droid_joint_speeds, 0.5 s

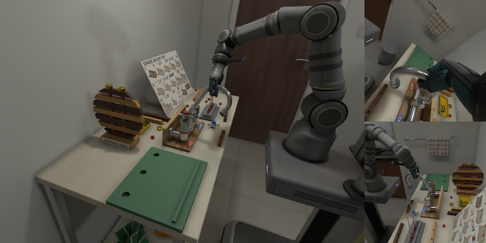R joints -8 13 -35 102 43 84 -115, 414 -41 217, -5 1 -100, 22 98 0, 0, tips 12 36 104, 20 40 105, 5 42 104. Torso joints 574. Base. Camera 303 693 493, 27 -83 -49, -94 -34 6

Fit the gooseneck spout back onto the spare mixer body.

[0.01, 0.04, 0.01, -0.04, 0.02, 0.01, 0.01, 1.00, 0.000, 0.000, 0.000, 0.000, 0.000, 0.000, 0.000, 0.000, 0.000, 0.000, 0.000, 0.000, 0.000]
